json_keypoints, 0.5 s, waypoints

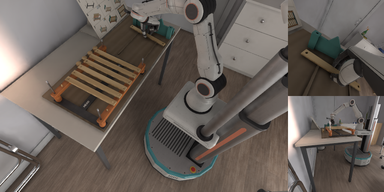R 641 -259 812, 0 -6 -100, 0 -100 6, 22, tips 21 45 176, 34 88 178, 9 88 178, -14 57 88, -30 56 80. Base. Camera 60 635 1617, 27 -46 -84, -79 -61 8
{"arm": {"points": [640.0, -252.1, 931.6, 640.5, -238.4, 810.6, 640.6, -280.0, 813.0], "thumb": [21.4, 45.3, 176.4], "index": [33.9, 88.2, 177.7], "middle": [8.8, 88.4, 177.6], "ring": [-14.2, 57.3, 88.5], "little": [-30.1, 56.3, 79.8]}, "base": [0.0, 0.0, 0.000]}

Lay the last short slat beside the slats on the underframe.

{"arm": {"points": [639.5, -252.4, 956.5, 640.0, -245.8, 836.0, 640.0, -273.0, 837.5], "thumb": [25.4, 79.4, 163.7], "index": [31.5, 71.7, 172.1], "middle": [7.9, 71.9, 170.1], "ring": [-14.0, 59.1, 80.8], "little": [-30.0, 58.5, 73.6]}}
